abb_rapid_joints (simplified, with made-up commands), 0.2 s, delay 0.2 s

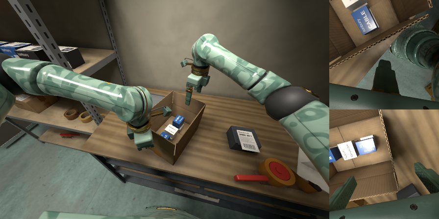R joints 86 17 -68 69 125 -134 43, 557 -111 250, 0 -1 -100, 83 -56 1, 110. L joints 105 30 -103 130 115 -89 52, 323 78 200, 4 -7 -100, -96 -29 -2, 0. Torso joints 400. Base. Head 3 45. Camera 127 8 580, 71 4 -71, 5 -100 0
T_ROB_R: MoveAbsJ [86.2,16.7,-67.9,69.4,124.5,-133.9,42.7], v10, fine, tool0;
T_ROB_R: g_MoveTo 110.0;
T_ROB_L: MoveAbsJ [104.7,30.0,-103.0,129.9,115.1,-89.1,52.2], v10, fine, tool0;
T_ROB_L: g_MoveTo 0.0;
Set_torso [400.4];
Set_base [0.0,0.0,0.0];
Set_head [3.1,45.0];

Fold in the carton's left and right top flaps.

T_ROB_R: MoveAbsJ [80.1,17.5,-68.1,74.1,117.7,-128.8,42.2], v150, fine, tool0;
T_ROB_L: MoveAbsJ [104.1,23.8,-103.9,123.7,115.3,-90.0,52.7], v150, fine, tool0;
Set_base [0.1,-0.3,0.0];
